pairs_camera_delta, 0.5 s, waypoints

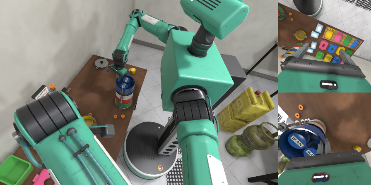R -151 -96 1036, -14 62 77, -78 -55 30, 3. L -175 171 393, -14 62 77, -6 77 -63, 110. Base. Camera 1747, 13 -61 -78

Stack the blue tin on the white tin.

R: position x=-3 y=+16 z=+20 rotation rx=-0.3 ry=+0.2 rz=-0.3 grip=-3 | L: position x=+0 y=+0 z=+0 rotation rx=+0.0 ry=-0.1 rz=+0.0 | base forward=+0 left=+0 turn_left=+0.0
